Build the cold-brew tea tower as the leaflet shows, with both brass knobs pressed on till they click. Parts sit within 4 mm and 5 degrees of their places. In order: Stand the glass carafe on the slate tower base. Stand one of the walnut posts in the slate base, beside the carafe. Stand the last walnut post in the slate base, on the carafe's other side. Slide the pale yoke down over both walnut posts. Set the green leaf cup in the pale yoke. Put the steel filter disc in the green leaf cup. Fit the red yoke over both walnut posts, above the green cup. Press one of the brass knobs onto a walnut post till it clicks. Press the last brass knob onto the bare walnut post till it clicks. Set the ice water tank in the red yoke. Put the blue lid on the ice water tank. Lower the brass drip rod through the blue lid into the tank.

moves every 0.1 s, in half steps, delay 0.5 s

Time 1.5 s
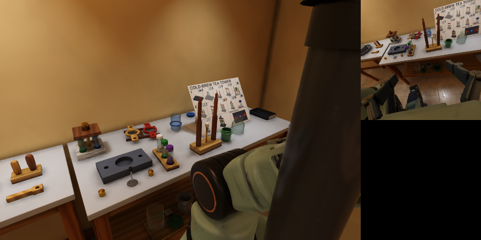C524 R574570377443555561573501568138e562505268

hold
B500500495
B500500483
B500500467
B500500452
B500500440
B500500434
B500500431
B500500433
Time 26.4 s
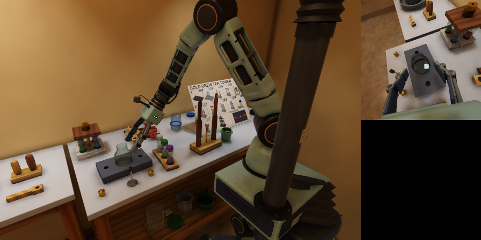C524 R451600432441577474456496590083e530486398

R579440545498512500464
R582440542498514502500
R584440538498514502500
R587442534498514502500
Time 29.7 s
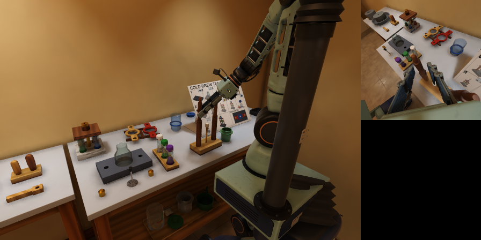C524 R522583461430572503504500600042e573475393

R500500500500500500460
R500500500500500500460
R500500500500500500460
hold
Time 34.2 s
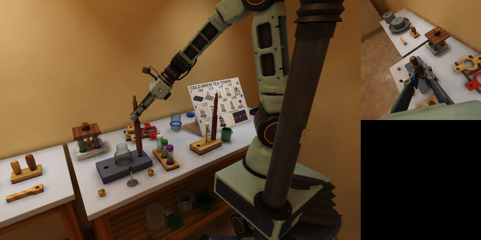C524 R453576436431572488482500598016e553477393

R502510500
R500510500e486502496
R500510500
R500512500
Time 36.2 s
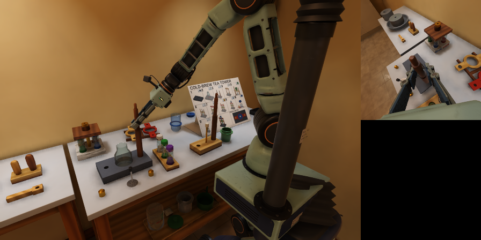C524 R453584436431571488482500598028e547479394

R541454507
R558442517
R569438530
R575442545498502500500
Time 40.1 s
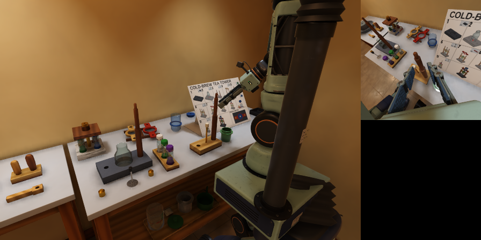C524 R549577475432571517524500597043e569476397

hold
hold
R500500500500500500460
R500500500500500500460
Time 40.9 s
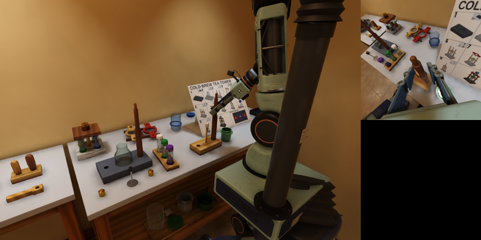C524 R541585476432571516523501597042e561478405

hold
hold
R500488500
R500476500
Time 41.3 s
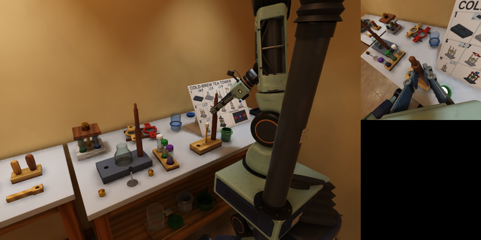C524 R541585476432571516523500597016e561478405

R500464502
R494458503
R475450507
R451444508
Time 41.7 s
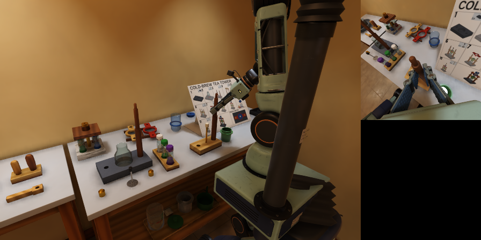C524 R541584476432572516523501597016e561478404

R428448500500498500500
R413454488502496500500
R405460471502496502500
R406466459500496502500
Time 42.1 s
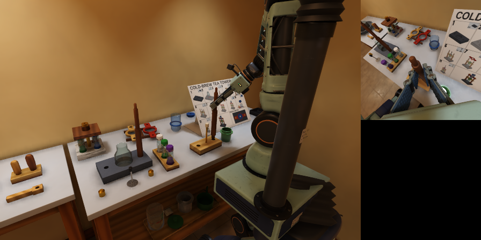C524 R539575477432572516524501597016e570476395

R409472447500496502500
R410478439500494502500
R417482436500494502500
R417486434
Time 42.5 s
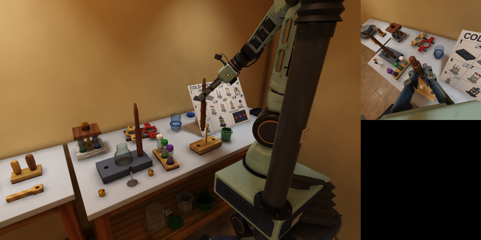C524 R521565475432572515521500598016e581476387

R420488430500496500500e515504494
R420490428500494500500
R420492426498494502500
R420496424498494502500
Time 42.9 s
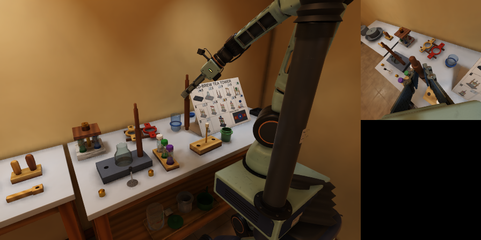C524 R502560462432572513518500598016e587476382

R422498427500494502500
R422502428
R420506428500496502500
R420506428500494500500
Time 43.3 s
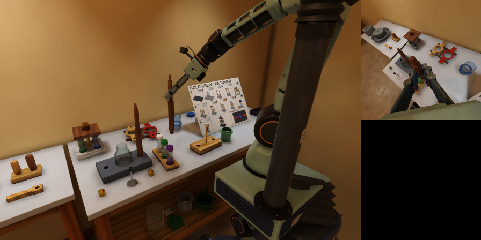C524 R483558447431572510515500599016e588477381

R417510434500494500500
R415516438500494502500
R412524443
R411530451500496502500
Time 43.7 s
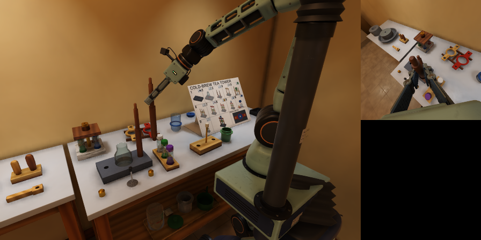C524 R466558431431572508512500599016e583476382

R409536465500496500500
R410542481500496500500
R422546499500496500500
R440542513500496502500
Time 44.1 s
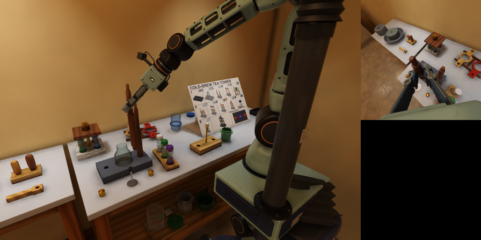C524 R447562417430572505508500600016e570475385

R457530519
R474520519
R488510513
R495502505
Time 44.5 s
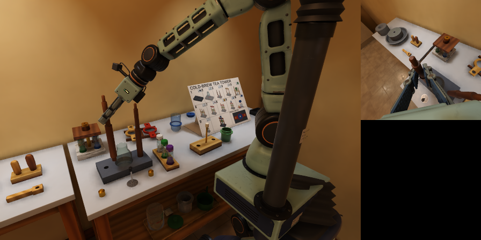C524 R428571412431572503505501600016e551477391

R500502502
hold
hold
hold
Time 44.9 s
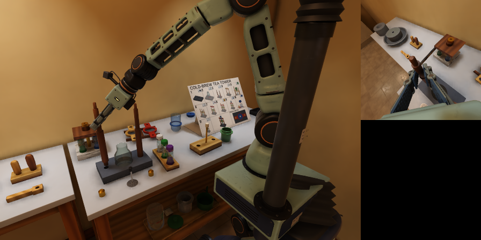C524 R422575415430571502504501600016e543480395

hold
R500500500
R500504498
R500506498
R500508498
R502508498
R502510498
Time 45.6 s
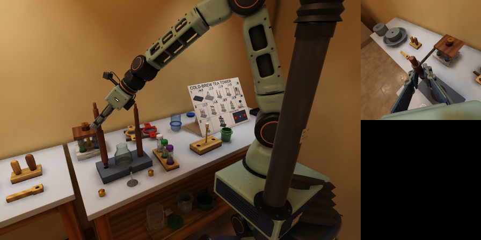C524 R422576416430571502504501600016e543480395

R500510500
R500510500
R500510500
R500510500
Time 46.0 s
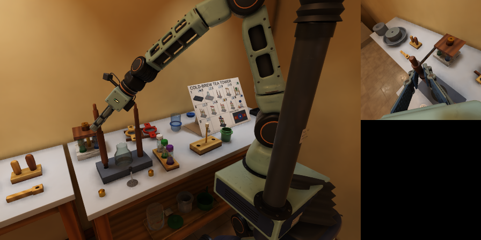C524 R422577415430571502504501600016e542480396

R500512500
R502510500
R502510500500498498500
R500510500e494502497
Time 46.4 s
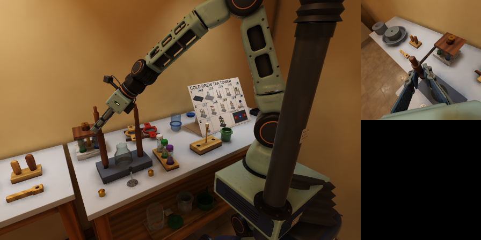C524 R422579415430571502504501600016e542481397

R500510500e494502499
R500508500e498502504
R502506500e498502504
Re500500502
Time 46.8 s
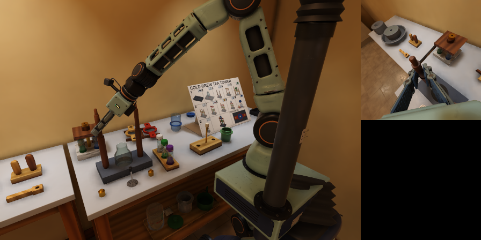C524 R422582415430571502504501600016e541481399

hold
hold
R500502500498500500512
hold
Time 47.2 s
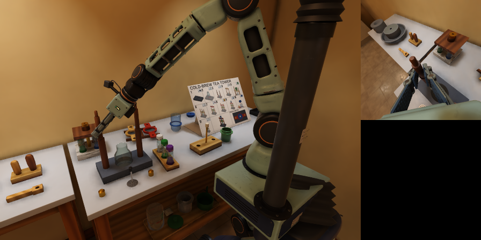C524 R422583415430572502503501600016e540482399

hold
hold
R500498500
R508492501
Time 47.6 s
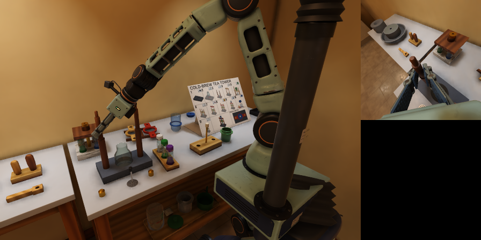C524 R422583415430572502503501600016e540482399

R518482500
R532464500
R542454499
R541454509500502498500
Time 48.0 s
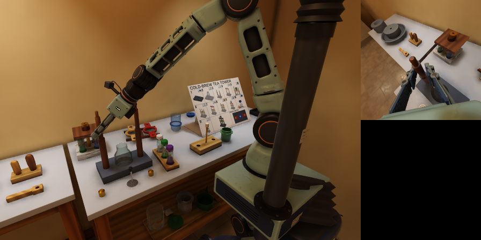C524 R422584415430572501503501600028e540482400

R534462522500502496500
R524474553499504490500
R516488584500508484508
R508506604498512480500
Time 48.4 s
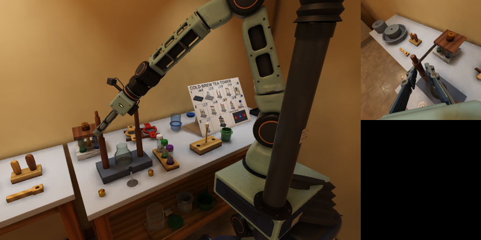C524 R427578415430572501503501600028e548479395

R502522605498512480539
R498536604498512482500
R496548600498512484540
R493556598498514484534
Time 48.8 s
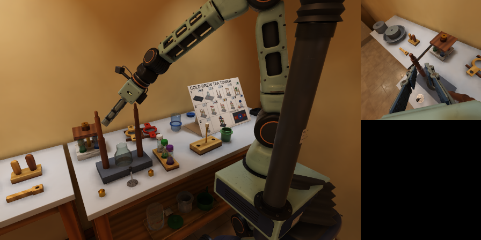C524 R434571423434575503506501600028e552478393

R491560596498514484522
R490564589498514484500
R492568590498516486500
R490570585497516488500
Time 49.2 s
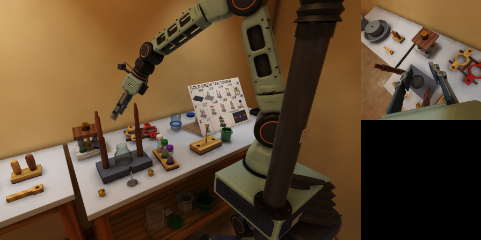C524 R435576445446584507515501599067e539482401

R490568585497516488500
R492568586497516488500
R492566584497516488500
R495560578497516490500
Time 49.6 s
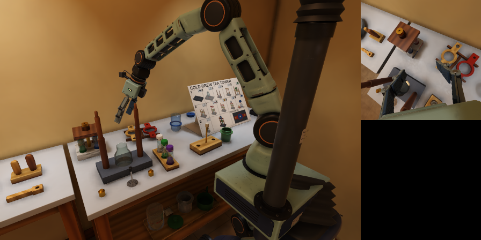C524 R433590466458590509525502597096e524493411

R495548564499516492500
R496534548498512496500
R496522534498508498500
R500510520500504498500
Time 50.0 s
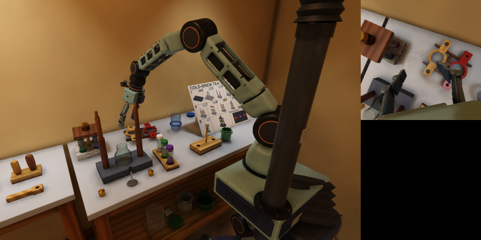C524 R431605485469595511537501593096e511510422

R499504508
hold
hold
hold
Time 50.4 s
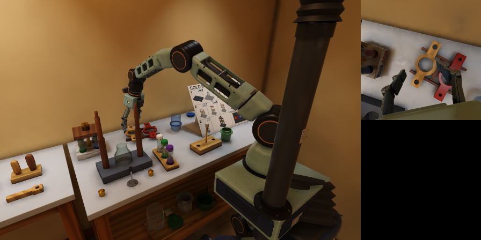C524 R430614497476596511546501589096e506523430

hold
hold
R500512502500502500500
R500526504
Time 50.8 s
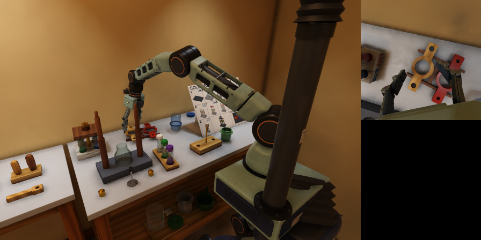C524 R430615499477597512547501588096e505524430

R498540504502502502500
R496544504
R498536502
R498522502
R500508502
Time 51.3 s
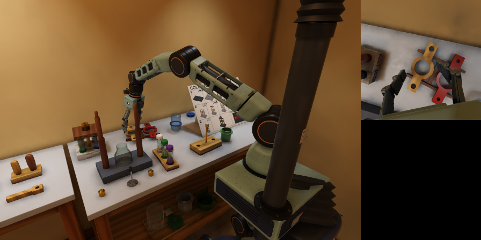C524 R430618500477597512548501588096e505525431

hold
hold
R500500500500500500472
hold
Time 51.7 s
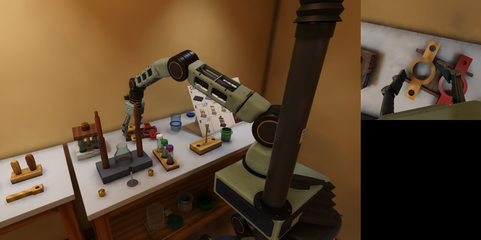C524 R430625500476596513548500588096e503528432

hold
hold
hold
hold
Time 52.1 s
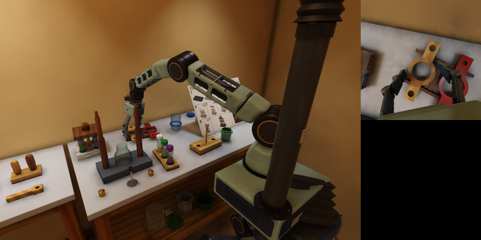C524 R430625500476596513548500588096e503528432

hold
hold
R500488500
R500476498
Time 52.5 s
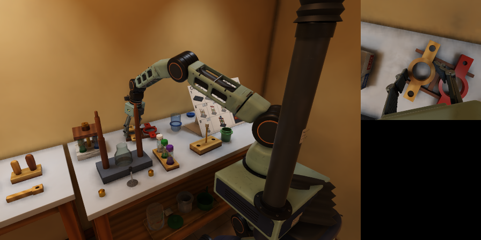C524 R429625500476596513548500588081e503529432

R501458494500492500500
R501448490500480500500
R502442486500472500500
R503446478500466498500
R501448472500462498500
R501448470498462500500
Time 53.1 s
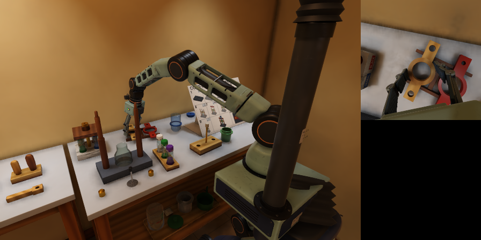C524 R430622500476596513548500588081e504526431

R504448468498464500500
R504446464498464500500
R505444456500462500500
R505444454500462500500
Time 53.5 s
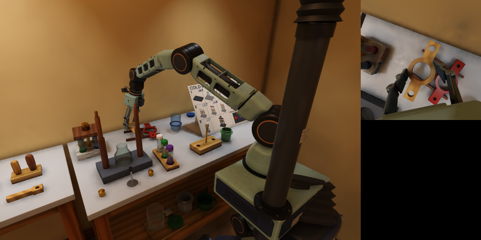C524 R430610496474596508527499596081e508519431

R508442453500462500500
R508442449498462500500
R506442444498464500500
R507440442498464498500
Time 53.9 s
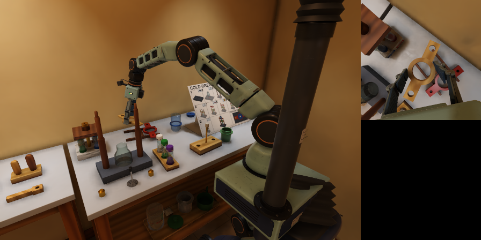C524 R431598489473596500499500600081e513512429

R507440438498462498500
R509440437500462500500
R508442434500462500500
R508442432498462500500
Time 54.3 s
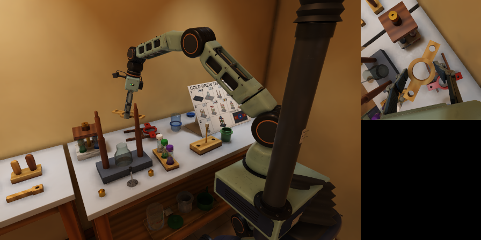C524 R432586478474596493470499596081e517506426

R508446430498462498500
R510448431500464498500
R508452428500464500500
R507458426498462500500
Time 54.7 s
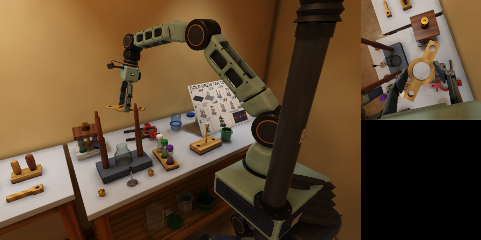C524 R434573464477596487445499584081e521500421

R507466426498462500500
R507476426498464500500
R506486430498468500500
R507498442500472498500
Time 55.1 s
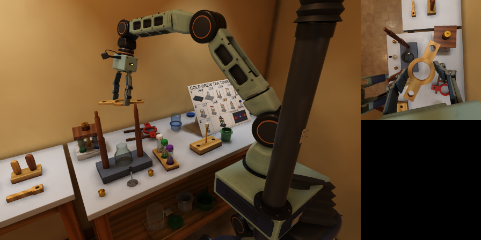C524 R436561449483597481424499565081e523495416

R505504460500478498500
R503504474500486500500
R501502488
R501502494498498500500
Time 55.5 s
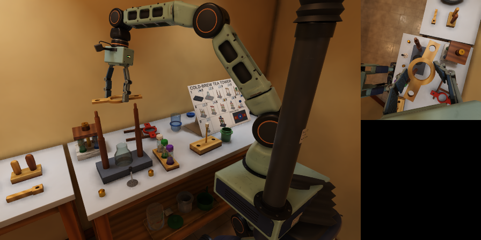C524 R438554433488597477409499542081e525493411

hold
hold
hold
hold
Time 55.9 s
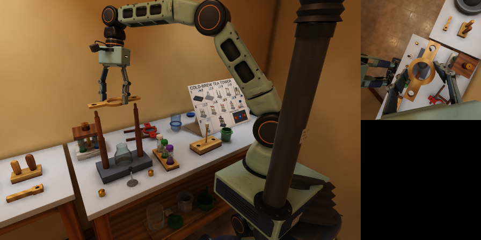C524 R438555425492597476404500528081e525492409

hold
R502504500502500502500
R504510500
R504514500502500502500
R502518502
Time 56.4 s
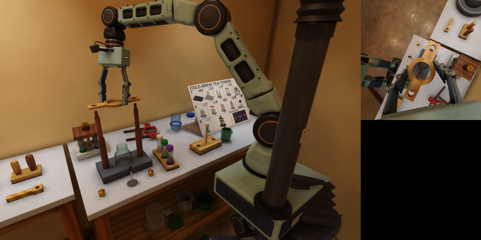C524 R438555425493597475404500528081e524492410

R500520502
R500524500
R500526500
R500522500
R500518500
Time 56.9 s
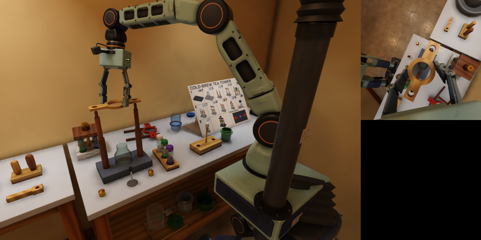C524 R439558425491597476404498528081e526491409

R500518500
R500528500
R500540500
R500550500
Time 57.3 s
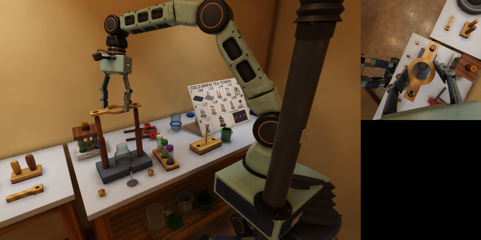C524 R439563425491597476404498528081e526491409

R500552502
R500554502502500500500
R500552500
R500546498
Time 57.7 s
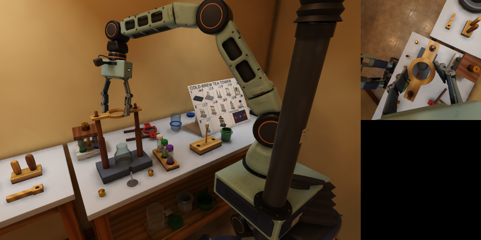C524 R439568425491597476404498528081e525491409

R500536500
R500522500
R500512500
hold
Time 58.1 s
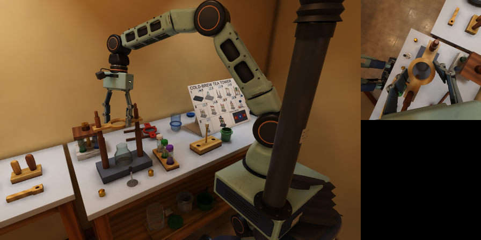C524 R439580425492597476404498528081e524493410

hold
R500500500500500500511
hold
hold
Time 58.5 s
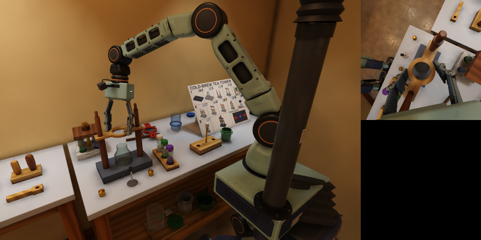C524 R438587425491597477404498528081e522494411

hold
R500498500
R502488504
R503476506
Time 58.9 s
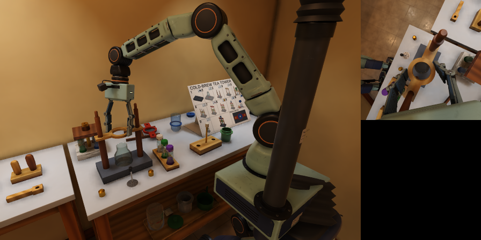C524 R438587425491597477404498528084e522494411

R514460516498506500500
R527452523496512502500
R549458532494522503500
R564470536492530503500
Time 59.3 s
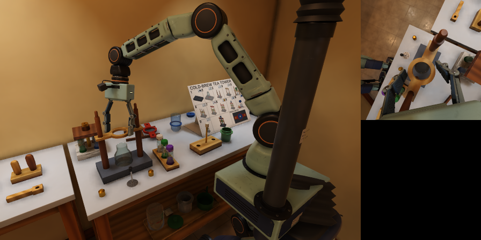C524 R438587425491597477404498528092e523494411

R572482537492534503500
R574490535492536503500
R574496535492536503500
R576502535491536505497
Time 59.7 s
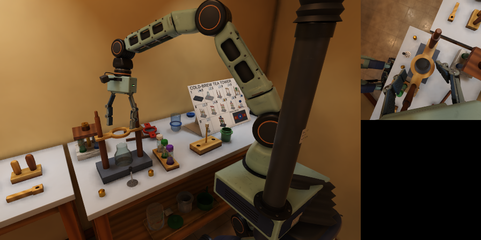C524 R443578429489596475406498534092e530489410

R578506535493536505500
R580508536493536505495
R580510538493534505500
R584512538493534507495
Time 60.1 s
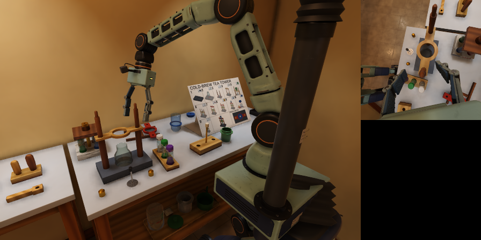C524 R459575437479594474418498557092e544482407

R584514538495536507500
R584516538495536507497
R582518538495534505500
R584520538497534506500
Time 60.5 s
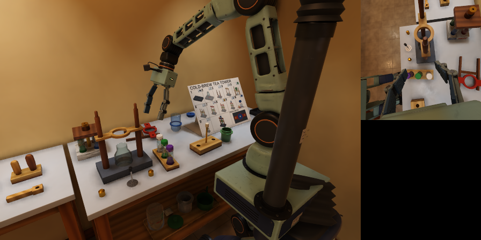C524 R476576444467591475437498577085e555478402

R584522538497536508500
R584524538497536508500
R584526538497536508500
R584526538499536508500
